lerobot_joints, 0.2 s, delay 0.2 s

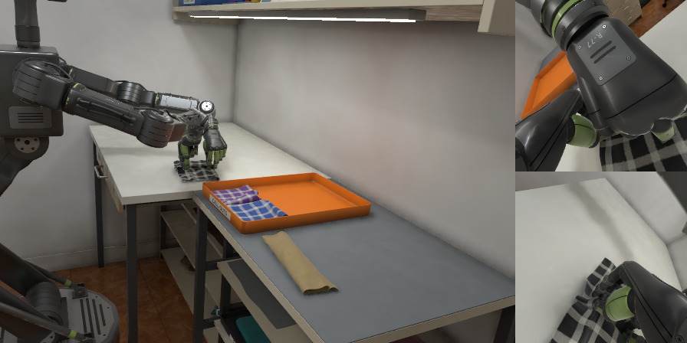R joints 70 22 -81 76 95 -57 -46, 511 5 819, 5 0 -100, 0 100 0, 0, tips 15 38 124, 23 50 125, 6 49 125, -10 41 57, -21 41 52. L joints 71 0 -64 30 94 -71 -71, 600 -19 820, 0 -1 -100, 0 100 -1, 0, tips 15 -36 125, 22 -50 125, 4 -48 126, -10 -41 57, -22 -41 52. Torso joints 385. Base. Camera 68 -1512 1318, 42 86 -30, 91 -42 7
{"right_j1.pos": 69.8, "right_j2.pos": 22.2, "right_j3.pos": -81.3, "right_j4.pos": 76.1, "right_j5.pos": 94.9, "right_j6.pos": -56.6, "right_j7.pos": -45.6, "right_grip.pos": 0, "right_thumb_x.pos": 14.9, "right_thumb_y.pos": 37.5, "right_thumb_z.pos": 123.8, "right_index_x.pos": 22.5, "right_index_y.pos": 50.0, "right_index_z.pos": 124.8, "right_middle_x.pos": 5.7, "right_middle_y.pos": 49.0, "right_middle_z.pos": 124.6, "right_ring_x.pos": -9.5, "right_ring_y.pos": 40.9, "right_ring_z.pos": 57.4, "right_little_x.pos": -21.3, "right_little_y.pos": 40.6, "right_little_z.pos": 52.0, "left_j1.pos": 71.2, "left_j2.pos": 0.0, "left_j3.pos": -64.1, "left_j4.pos": 29.5, "left_j5.pos": 93.8, "left_j6.pos": -70.5, "left_j7.pos": -71.1, "left_grip.pos": 0, "left_thumb_x.pos": 15.0, "left_thumb_y.pos": -36.4, "left_thumb_z.pos": 125.4, "left_index_x.pos": 22.3, "left_index_y.pos": -49.6, "left_index_z.pos": 125.5, "left_middle_x.pos": 4.2, "left_middle_y.pos": -48.4, "left_middle_z.pos": 125.7, "left_ring_x.pos": -9.8, "left_ring_y.pos": -41.0, "left_ring_z.pos": 57.3, "left_little_x.pos": -21.6, "left_little_y.pos": -40.8, "left_little_z.pos": 51.9, "t1.pos": 385.3, "forward.pos": 0.0, "left.pos": 0.0, "turn_left.pos": 0.0}

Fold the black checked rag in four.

{"right_j1.pos": 71.5, "right_j2.pos": 24.2, "right_j3.pos": -80.4, "right_j4.pos": 79.7, "right_j5.pos": 95.1, "right_j6.pos": -58.3, "right_j7.pos": -43.4, "right_grip.pos": 0, "right_thumb_x.pos": 17.0, "right_thumb_y.pos": 57.0, "right_thumb_z.pos": 115.8, "right_index_x.pos": 20.6, "right_index_y.pos": 41.2, "right_index_z.pos": 120.8, "right_middle_x.pos": 4.9, "right_middle_y.pos": 41.7, "right_middle_z.pos": 120.4, "right_ring_x.pos": -10.5, "right_ring_y.pos": 41.7, "right_ring_z.pos": 56.8, "right_little_x.pos": -21.2, "right_little_y.pos": 41.3, "right_little_z.pos": 51.3, "left_j1.pos": 71.8, "left_j2.pos": 3.8, "left_j3.pos": -63.8, "left_j4.pos": 37.1, "left_j5.pos": 93.3, "left_j6.pos": -72.2, "left_j7.pos": -66.3, "left_grip.pos": 0, "left_thumb_x.pos": 17.6, "left_thumb_y.pos": -61.5, "left_thumb_z.pos": 115.6, "left_index_x.pos": 19.8, "left_index_y.pos": -37.3, "left_index_z.pos": 120.1, "left_middle_x.pos": 4.5, "left_middle_y.pos": -37.6, "left_middle_z.pos": 119.1, "left_ring_x.pos": -10.3, "left_ring_y.pos": -42.8, "left_ring_z.pos": 55.8, "left_little_x.pos": -21.3, "left_little_y.pos": -40.9, "left_little_z.pos": 51.7, "t1.pos": 385.5, "forward.pos": 0.0, "left.pos": -0.1, "turn_left.pos": 0.0}
